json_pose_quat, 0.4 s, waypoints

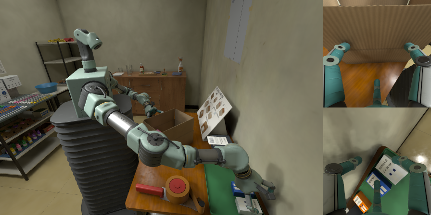R 625 -627 78, 46 -21 -86, -79 35 -51, 79, tips 0 -48 147, 41 23 147, -41 24 146. L 382 2 101, 26 -81 -53, -74 -52 43, 135, tips 0 75 147, 66 -38 146, -65 -38 147. Base. Camera 182 -881 662, 23 87 -44, 96 -27 -3
{"right": {"position": [0.625, -0.627, 0.078], "rotation": [0.142, -0.525, 0.809, -0.222], "gripper": 0.079, "thumb": [0.000, -0.048, 0.147], "index": [0.041, 0.023, 0.147], "middle": [-0.041, 0.024, 0.146]}, "left": {"position": [0.382, 0.002, 0.101], "rotation": [0.377, 0.817, -0.313, 0.304], "gripper": 0.135, "thumb": [0.000, 0.075, 0.147], "index": [0.066, -0.038, 0.146], "middle": [-0.065, -0.038, 0.147]}, "base": [0.000, 0.000, 0.000]}

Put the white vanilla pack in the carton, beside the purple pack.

{"right": {"position": [0.625, -0.626, 0.072], "rotation": [0.143, -0.526, 0.808, -0.223], "gripper": 0.080, "thumb": [0.000, -0.047, 0.147], "index": [0.042, 0.023, 0.147]}, "left": {"gripper": 0.136, "index": [0.066, -0.038, 0.147], "middle": [-0.065, -0.038, 0.146]}}
